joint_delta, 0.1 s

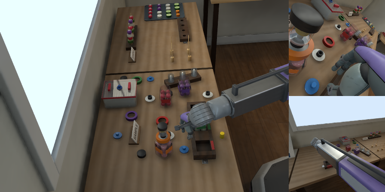R joints -2 88 190 -37 -94 97, 723 -91 85, -1 0 -100, -11 -99 0, 28, tips 15 26 122, 24 69 123, 6 70 123, -9 31 79, -18 32 70. Torso joints 684. Base. Camera 1133 753 1071, -22 -74 -64, -93 35 -9

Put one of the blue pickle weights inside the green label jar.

R492479520506509528499t500500500i500500500m500499500r500500500l500500501
